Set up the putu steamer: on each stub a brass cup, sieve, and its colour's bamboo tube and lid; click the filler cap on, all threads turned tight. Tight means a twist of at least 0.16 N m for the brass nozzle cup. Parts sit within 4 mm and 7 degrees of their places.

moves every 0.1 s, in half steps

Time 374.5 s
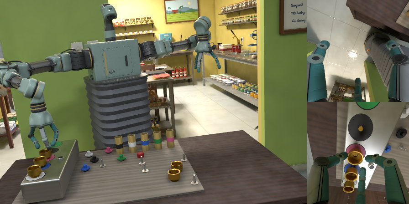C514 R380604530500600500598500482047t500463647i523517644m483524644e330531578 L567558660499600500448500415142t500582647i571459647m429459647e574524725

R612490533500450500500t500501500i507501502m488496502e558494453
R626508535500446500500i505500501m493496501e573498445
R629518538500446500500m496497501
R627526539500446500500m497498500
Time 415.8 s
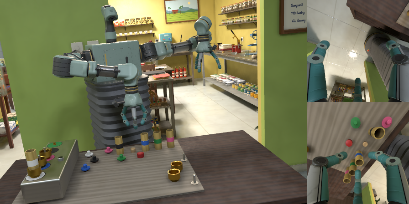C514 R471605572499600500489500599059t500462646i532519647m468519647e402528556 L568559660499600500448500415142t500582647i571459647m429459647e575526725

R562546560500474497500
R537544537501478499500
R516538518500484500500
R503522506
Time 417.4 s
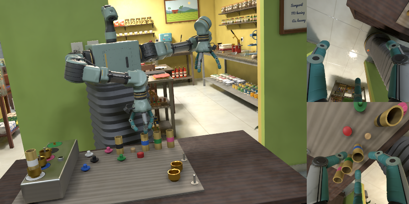C514 R478613579499600500476500597059t500462646i532519647m468519647e413535558 L568558660499600500448500415142t500582647i571459647m429459647e575526725

R496520496
R494530497t500504500i496498500m504497500
R496532499t500504500i496498500m504497500
R497528500t500504500i496498500m504498500
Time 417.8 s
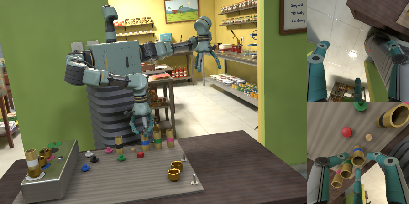C514 R477617578499600500476500597050t500467646i529516646m472516647e413538558 L568558660499600500448500415142t500582647i571459647m429459647e575526725

R499518501t500504500i496498500m504498500
R499510501t500504500i496498500m505498500
Rt500504501i496498500m504498500
Rt500504501i496498500m504497500
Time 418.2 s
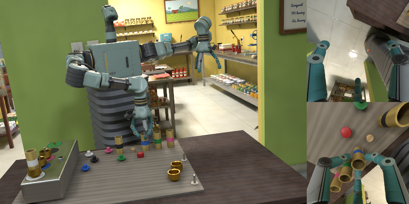C514 R478621578499600500476500597038t500472646i523514646m477513647e414540558 L568558660499600500448500415142t500582647i571459647m429459647e575526725

Rt500504500i496497500m504497500
Rt500506500i496497500m504497500
R496494502t500501500i500499500m501500500
R496478502t500505498i494496497m507496497
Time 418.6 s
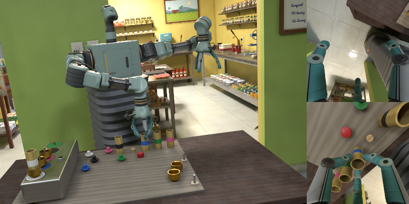C514 R478621578499600500476500597032t500476647i521512647m479512647e414540558 L568558660499600500448500415142t500582647i571459647m429459647e575526725

R493458499t500510495i487493493m513493493
R478436488500506500500t500514494i483491491m517490491
R455426472500512500500i484491492
R429426453500518500500t500512495e423444486
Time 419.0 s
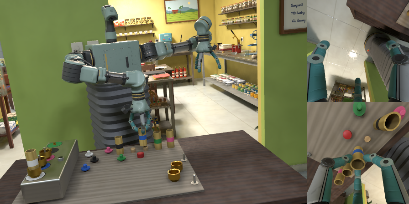C514 R475612576499600500479500598029t500477646i520512646m481511646e409533557 L568559660499600500448500415142t500582647i571459647m429459647e575526725

R409434440500520500500
R396446433500522500500
R391454429500522500500
R390458428500522500500
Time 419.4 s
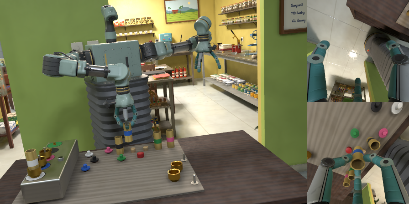C514 R460602566500600500490500599029t500477646i520512646m481511646e390525555 L567558660499600500448500415142t500582647i571459647m429459647e575526725

R391460426500522500500
R390462428500522500500
R388462426500522500500
R388462426500522500500
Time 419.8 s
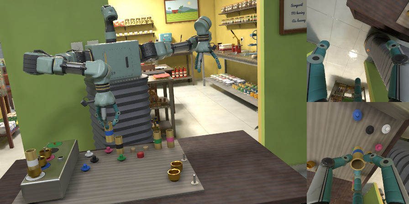C514 R439595551500600500505500600029t500477646i520512646m481511646e369522558 L568558660499600500448500415142t500582647i571459647m429459647e575526725

R388462426501522501500
R388462426500522500500
R388462426500522500500
R390464428499522501500
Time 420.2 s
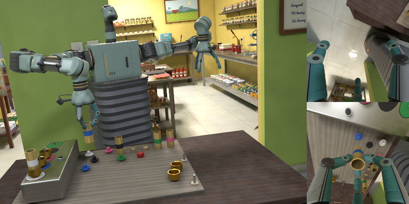C514 R419588538500600500519500598029t500477646i520512646m481511646e354519564 L567558660499600500448500415142t500582647i571459647m429459647e575526725

R390464428499522501500e454482526
R390464428499522501500
R390464425500522500500
R388470426500522500500
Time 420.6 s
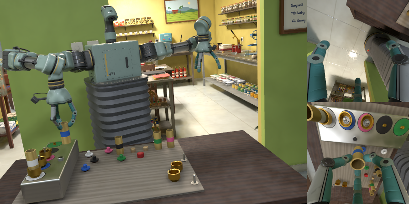C514 R402583526500600500530500595029t500477646i520512646m481511646e345517569 L567558660499600500448500415142t500582647i571459647m429459647e575526725

R393478427500522500500
R403492437499522501500
R420506448499522501500
R446518467499518501500
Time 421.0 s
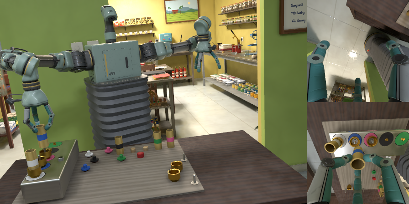C514 R382581512500600501545499589029t500477646i520512646m481511646e342517571 L567558660499600500448500415142t500582647i571459647m429459647e575526725

R472526483499512501500
R490518496
R499508501
hold
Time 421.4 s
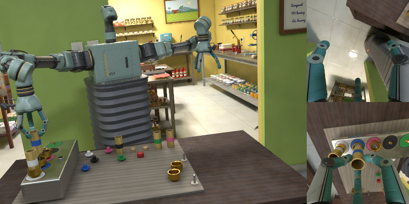C514 R379584510500600500549500587029t500477646i520512646m481511646e342519570 L567558660499600500448500415142t500582647i571459647m429459647e575526725

R500498503
hold
R499498501500502500500
hold
R499502501
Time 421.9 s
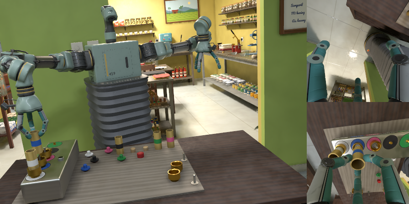C514 R379585510500600500550500587029t500477646i520512646m481511646e342519570 L567558660499600500448500415142t500582647i571459647m429459647e575526725

R500510500
R501520499
R501524499
R501528501
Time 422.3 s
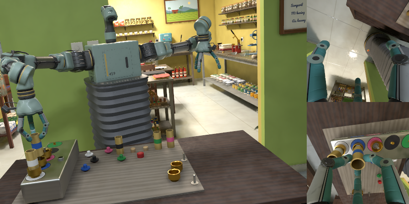C514 R379588509500600500550500587029t500477646i520512646m481511646e343521570 L567558660499600500448500415142t500582647i571459647m429459647e575526725

R500528503
R499528504i485491493m517492492
R497526503
R499524501
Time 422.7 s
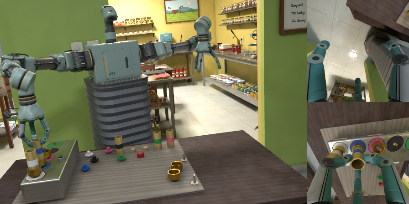C514 R379593509500600500550500587029t500477646i520512646m481511646e343523569 L567558660499600500448500415142t500582647i571459647m429459647e575526725

R499518501
R499510501
hold
R500500503
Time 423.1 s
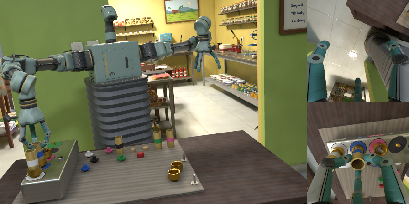C514 R379596509500600500550500587029t500477646i520512646m481511646e343524569 L567558660499600500448500415142t500582647i571459647m429459647e575526725

hold
hold
R499498501
Rt500506498i492496497m508495496
R499498501500504500500t500499500i499500500m501500500
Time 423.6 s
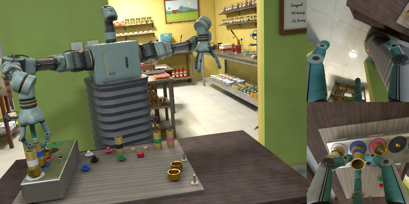C514 R379596509500600500550500587030t500477646i520512646m481511646e343524569 L567558660499600500448500415142t500582647i571459647m429459647e575526725

R499488501t500498500i501501500m499501500
R499470501500500500500t500497500i502501500m498501500
R502450507500496500500t500497500i503501500m497502500
R506432520500494500500t500496500i504502500m495503500
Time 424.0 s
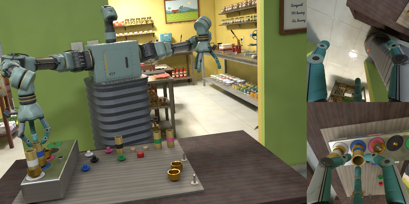C514 R379591510500600500550500587037t500473646i523513646m478513647e343523569 L567558660499600500448500415142t500582647i571459647m429459647e575526725

R517442543500494500500
R531468572t500497500
R543502598500494500500
R548528610500494500500m499500500e470508521
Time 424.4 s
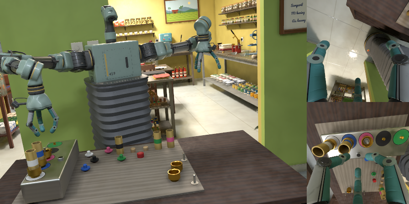C514 R385586522499600500547500588044t500470646i526515646m474515647e338520573 L567558660499600500448500415142t500582647i571459647m429459647e575526725

R551546613500494500500 L499498501
R551556613501494499500
R549562611501494499500i501500500
R549564611501494499500
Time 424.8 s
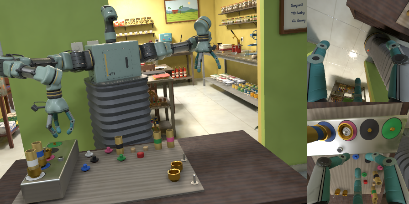C514 R394597542499600500544501590044t500469646i526515646m474515647e334524576 L567558660499600500448500415142t500582647i571459647m429459647e575526725

R548566610
R548566610501494499500
R548568607
R546572603501494499500
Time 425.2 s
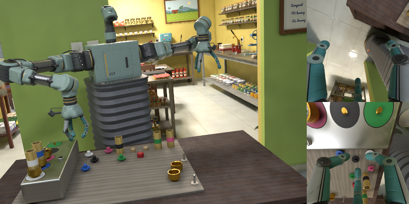C514 R403609561499600500541500591045t500469646i527515646m474515647e336529574 L567558660499600500448500415142t500582647i571459647m429459647e575526725

R540574592500494500500
R532572577500494500500e540538472
R522564553e537534477
R511550529501496499500
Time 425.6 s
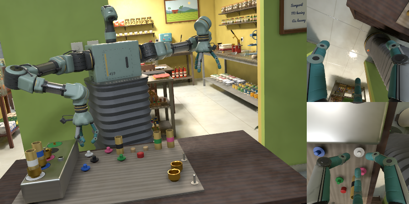C514 R409622573499600500538500592045t500469646i527515646m474515647e343536569 L567558660499600500448500415142t500582647i571459647m429459647e575526725

R503534514
hold
hold
hold
hold
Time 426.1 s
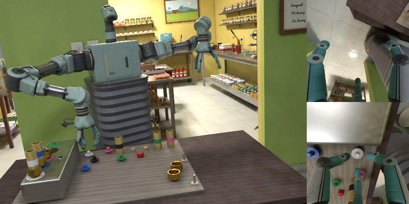C514 R409625574500600500537500593045t500469646i527515646m474515647e345539568 L567558660499600500448500415142t500582647i571459647m429459647e575526725

R499510499t500504500i496498500m504497500
R497522497
R497534497t500504500i496498500m505498500
R497534497t500504500i496498500m505498500
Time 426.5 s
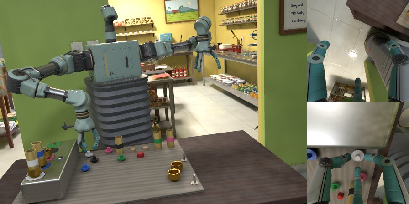C514 R409629574500600501537500593036t500474646i523513646m478513647e345540568 L567558660499600500448500415142t500582647i571459647m429459647e575526725

R499528499t500504500i496498500m505498500
R499520501t500504500i496498500m504497500
Rt500504500i496498500m504497500
R499504501t500504500i496498500m505497500
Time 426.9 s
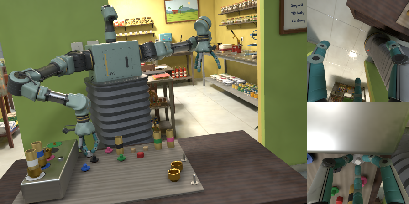C514 R409633574500600500537500593025t500479646i518510646m483510647e346543568 L567558660499600500448500415142t500582647i571459647m429459647e575526725

R499500501t500504500i496498500m505497500
Rt500504500i496498500m505497500
Rt500504500i496498500m505497500
Rt500504500i496497500m505497500
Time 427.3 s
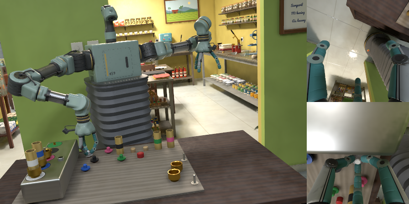C514 R409633574500600500537500593014t500484646i514508647m488506647e346543568 L567558660499600500448500415142t500582647i571459647m429459647e575526725

R499494501t500504500i496497500m505497499
R497478500500504500500t500501500i498499499m503499499
R497456497500508500500t500504498i493496496m507496496
R496428493500516500500t500508495i488494492m512493492
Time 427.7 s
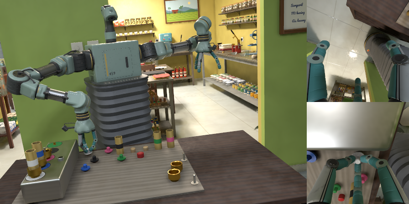C514 R409629573500600500540500592012t500485647i513507647m490506647e345542568 L567558660499600500448500415142t500582647i571459647m429459647e575526725

R492404485500520500500t500511495i486492492m514492491e479446508
R488390469500524500500t500510495
R481388453500526500500i487493493
R476396434500526500500
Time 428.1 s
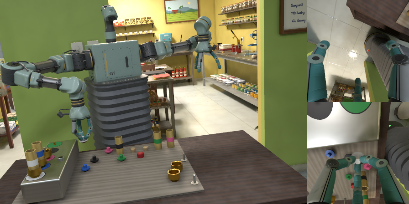C514 R407610567500600500553500585010t500486646i513507646m491505646e340532571 L567558660499600500448500415142t500582647i571459647m429459647e575526725

R472406419500526500500
R467418406500524500500
R462430399500524500500
R461440392500526500500
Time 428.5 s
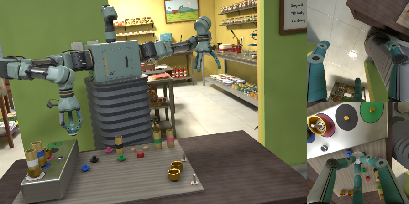C514 R401596550500600500565500576010t500486646i512507646m491505646e336526574 L567558660499600500448500415142t500582647i571459647m429459647e575526725

R461448390500526500500
R461452387500526500500
R461456387499524501500
R461456387499524501500
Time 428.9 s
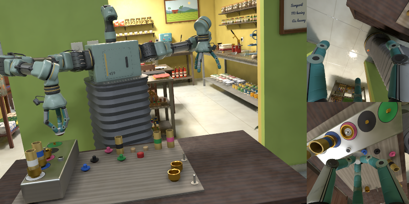C514 R395589532500600501575499566010t500486646i512507646m491505646e338523573 L567558660499600500448500415142t500582647i571459647m429459647e575526725

R461458387499524501500e546472474
R459460385499526501500e554474471
R459460385497526500500
R461464387497526500500
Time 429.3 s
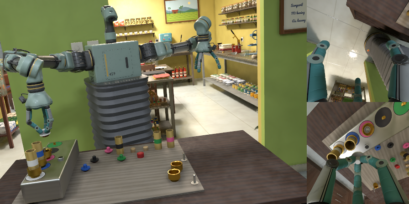C514 R387581509500600501585499552010t500486646i512507646m491505646e346518568 L567558660499600500448500415142t500582647i571459647m429459647e575526725

R461474392499524501500
R465490405499524501500
R470504420499524501500
R480518451497520500500
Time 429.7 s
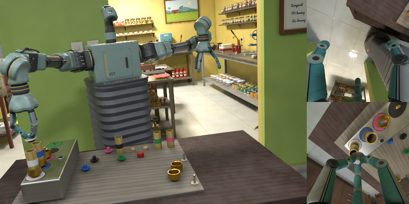C514 R382580494500600501591499541010t500486646i512507646m491505646e362519561 L567558660499600500448500415142t500582647i571459647m429459647e575526725

R489524476497514500500
R494518495497508500500
hold
hold
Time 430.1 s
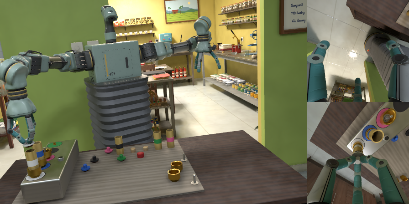C514 R381583490500600500594500535010t500486646i512507646m491505646e365521559 L567558660499600500448500415142t500582647i571459647m429459647e575526725

hold
hold
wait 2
R500498506
hold
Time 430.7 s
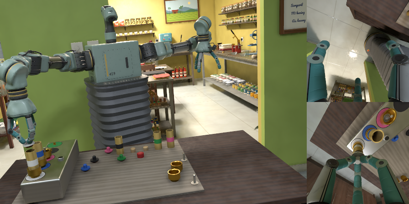C514 R381583490500600500594500534010t500486646i512507646m491505646e365522559 L567558660499600500448500415142t500582647i571459647m429459647e575526725

hold
hold
R499506501
R500514500i488492493m513494493
R500522500
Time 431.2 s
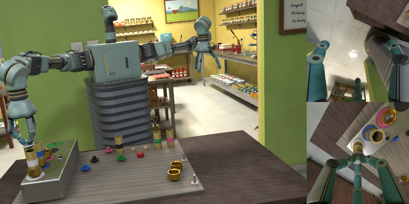C514 R381585490500600500594500535010t500486646i513507646m491505646e365522559 L567558660499600500448500415142t500582647i571459647m429459647e575526725

R501522501
R500520503
R499516504500500500500
hold
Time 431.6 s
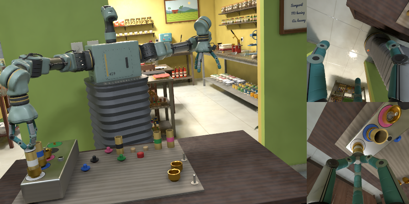C514 R381589490500600500594500535010t500486646i513507646m491505646e366525559 L567558660499600500448500415142t500582647i571459647m429459647e575526725

hold
hold
R499498501500504500500t500507497i490494495m509495495
R499496501500506500500t500502499i497498498m503498498
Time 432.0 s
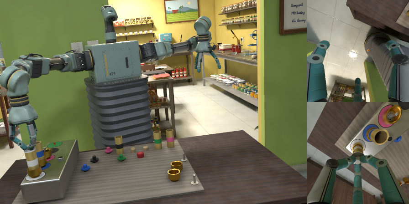C514 R381589490500600500594500534010t500486646i513507646m491505646e366525559 L567558660499600500448500415142t500582647i571459647m429459647e575526725

R500482503500502500500t500499500i501500500m499500500
R500466506500496500500t500498500i502501500m498501500
R506452517500488500500t500497500i502501500m497502500
R515450531500482500500t500496500i503502500m497502500
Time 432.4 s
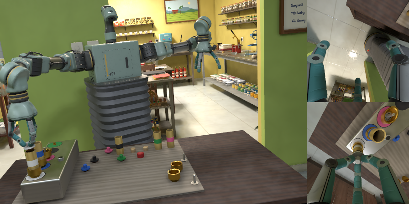C514 R381586490500600500594500534014t500483646i515508647m489506647e365522559 L567558660499600500448500415142t500582647i571459647m429459647e575526725

R532470554500476500500t500489500i509506500m488507500
R547496573500472500500t500491500i508505500
R557522589500468500500
R563534597501466499500
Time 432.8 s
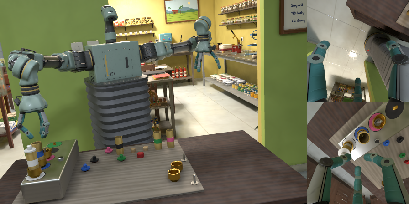C514 R389583501499600500587501550036t500473646i523513646m478512647e355519563 L567558660499600500448500415142t500582647i571459647m429459647e575526725

R564544601501466499500
R564548601501466499500m499501500
R563556597501466499500
R560562591501466499500
